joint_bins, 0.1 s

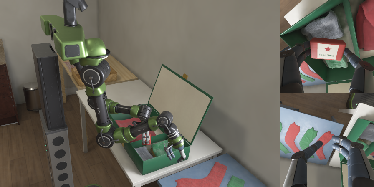R joints 38 2 122 -17 -85 -151, 409 -508 278, 10 -1 -99, -34 94 -4, 24, tips 0 -21 146, 12 20 147, -12 20 147. L joints -55 22 78 -36 -107 -74, 424 -171 167, 3 -11 -99, 53 84 -7, 83, tips 0 51 146, 12 -49 147, -12 -49 146. Torso joints 768. Base. Camera -251 -1275 1185, 43 77 -47, 89 -46 5

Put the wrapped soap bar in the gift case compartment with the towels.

128 128 128 128 128 128 48 128 128 128 128 128 128 128 128 128 128 131 118 132 129 137 137 128 128 128 128 128 128 128 128 128 128 128 128 128
